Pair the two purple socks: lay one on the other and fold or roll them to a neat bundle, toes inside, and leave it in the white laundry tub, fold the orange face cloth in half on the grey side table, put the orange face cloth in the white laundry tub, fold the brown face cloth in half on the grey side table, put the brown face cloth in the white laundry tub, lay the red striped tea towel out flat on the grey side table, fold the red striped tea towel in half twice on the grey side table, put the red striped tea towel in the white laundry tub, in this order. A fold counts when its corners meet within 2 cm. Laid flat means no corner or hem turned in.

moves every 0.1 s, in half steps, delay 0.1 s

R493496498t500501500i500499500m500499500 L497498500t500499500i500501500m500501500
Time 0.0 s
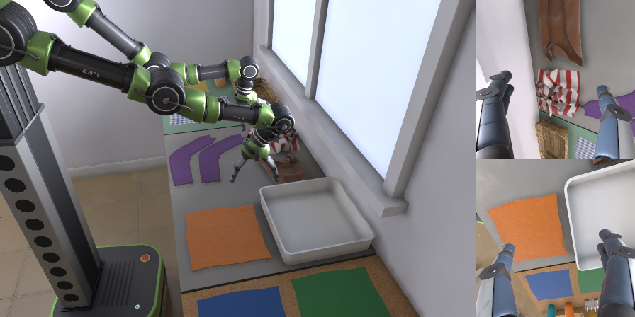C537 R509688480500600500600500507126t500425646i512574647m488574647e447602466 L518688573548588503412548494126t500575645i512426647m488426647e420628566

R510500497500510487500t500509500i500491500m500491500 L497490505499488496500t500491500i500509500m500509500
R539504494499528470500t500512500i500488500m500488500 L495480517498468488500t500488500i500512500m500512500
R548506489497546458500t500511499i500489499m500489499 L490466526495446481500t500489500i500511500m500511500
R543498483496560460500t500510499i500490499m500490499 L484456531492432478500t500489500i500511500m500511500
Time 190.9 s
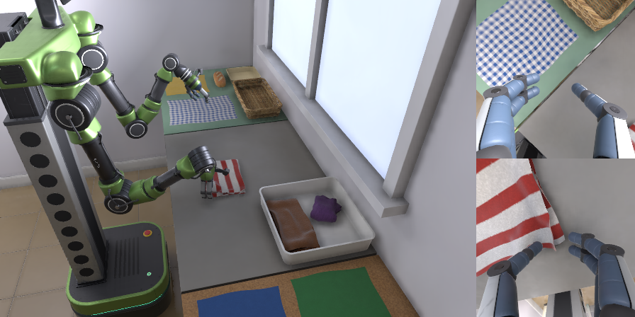C537 R467734515501600507487507401040t500471645i512528646m488528646e388720492 L453699644528589536578500438050t500534645i512467647m488467647e375716612

R498506468
R496504470
R497502474
R496500480
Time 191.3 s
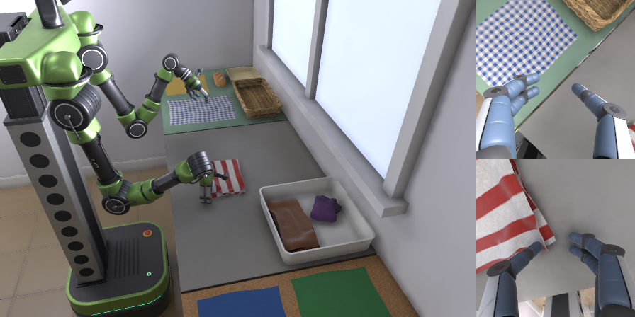C537 R467736510501600507487507401040t500471645i512528646m488528646e386720492 L453698643528589536578500438050t500534645i512467647m488467647e375716612

R499494486
R500484490t500495500i500505500m500505500
R505466493500498497500t500487500i500513500m500513500
R515448493501496492500
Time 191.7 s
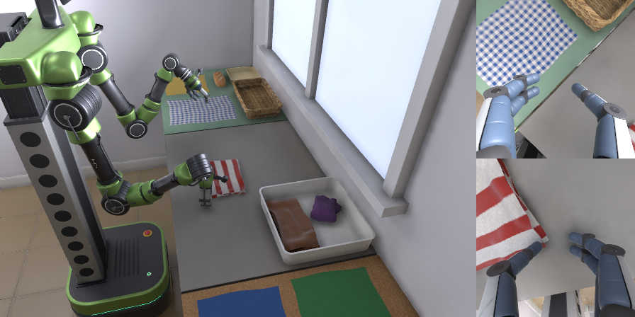C537 R466735507501600507487507401042t500470645i512529646m488529646e387720491 L453698643528589536578500438050t500534645i512467647m488467647e375716612

R543428499502494477500
R569414503505490465500
R582410509507488461500
R573422508507488464500
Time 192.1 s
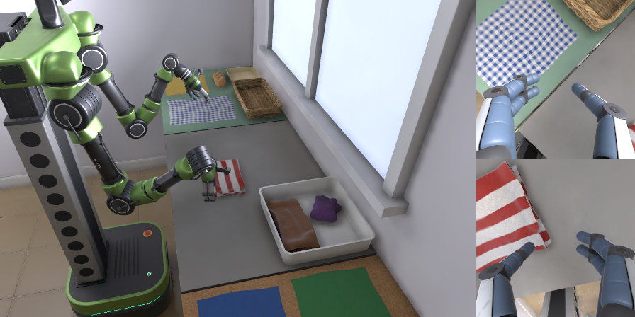C537 R473725507511599508491509401065t500458645i512540646m488541646e393719490 L452698643528589536578500438050t500534645i512467647m488467647e375716612

R548448505
R523474502503496487500
hold
hold
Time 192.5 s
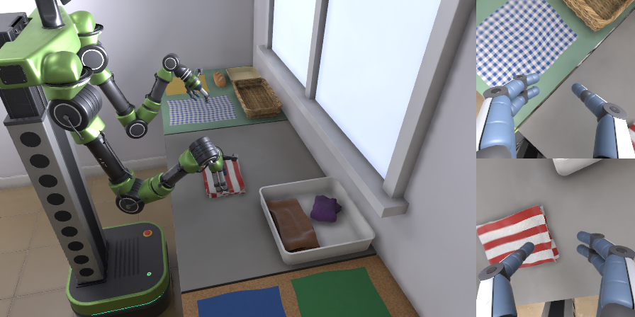C537 R483715508525596512498513401066t500458645i512541646m488541646e400717490 L453699643528589536578500438050t500534645i512467647m488467647e375716612

hold
R479516506505500509500t500505500i500495500m500495500
R459532513511498520500
R441546517516496526500t500505500i500495500m500495500
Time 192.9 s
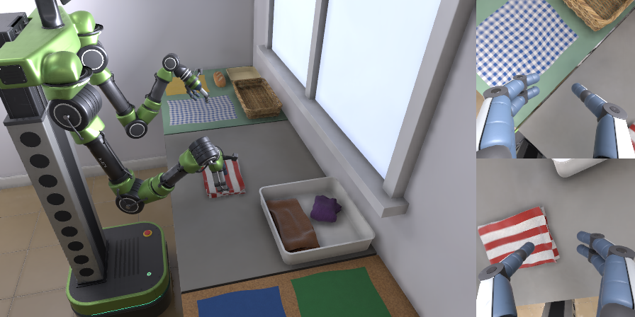C537 R483715508526596512498513401065t500458645i512541646m488541646e400717490 L452698643528589536578500438050t500534645i512467647m488467647e375716612

R437548518518494529500t500501500i500500501m500499500
R439550516517494527500t500504500i500497500m500497500
R444550517516494526500t500503500i500497500m500497500
R459552516511496520500t500504500i500496500m500497500
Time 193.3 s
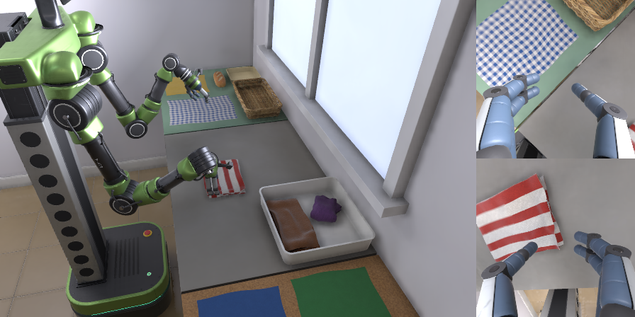C537 R473723511510597522498523403056t500463645i512536647m488536646e394718490 L452698643528589536578500438050t500534645i512467647m488467647e375716612

R474550513t500501500i500498500
R486546511504498505500
R493538511
R494524515
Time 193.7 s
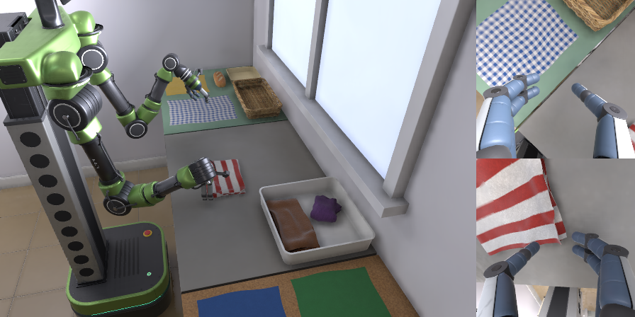C537 R467731514501596527497527404050t500466645i512533647m488533646e388719490 L453698643528589536578500438050t500534645i512467647m488467647e375716612

R494512521500500500500
R493502523
R492498525
R493494523
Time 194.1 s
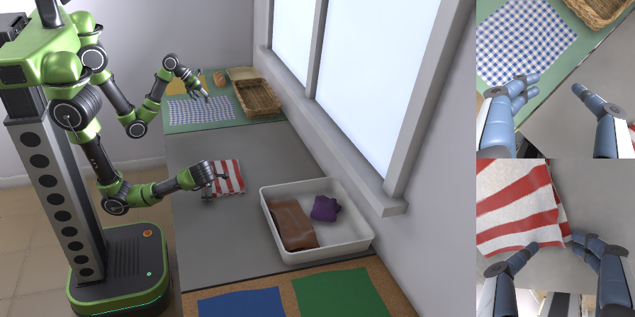C537 R466735517500596528498528404050t500466645i512533647m488533646e386720491 L453698643528589536578500438050t500534645i512467647m488467647e375716612

R494492521
R496492514
R497494505
R499492496
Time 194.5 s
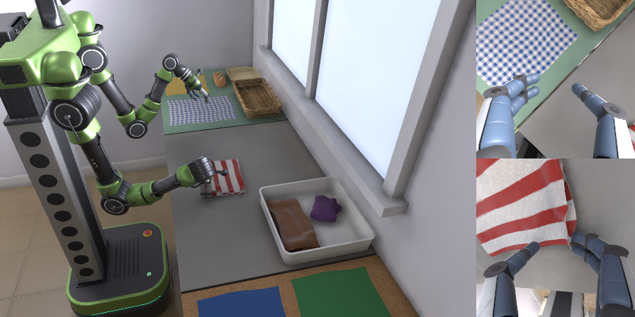C537 R465734520501596528498528404050t500466645i512533647m488533646e386720492 L453699643528589536578500438050t500534645i512467647m488467647e375716612

R503486487t500495500i500504500m500504500
R513474474496502495500t500492500i500508500m500508500
R526458466494502489500
R552436456487504477500
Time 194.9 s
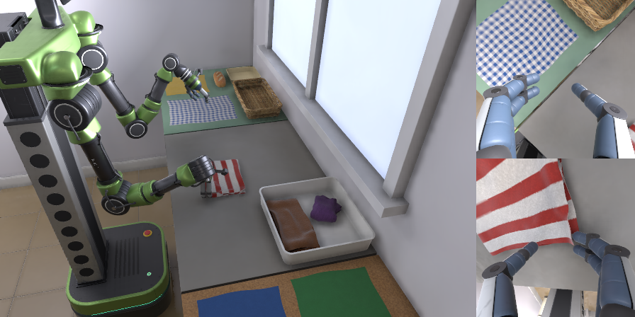C537 R466732519501596527498527404057t500462645i512536647m488537646e387720491 L453699643528589536578500438050t500534645i512467647m488467647e375716612

R572420452481506467500
R579416454478508464500
R569426462481508467500
R545450476487504477500
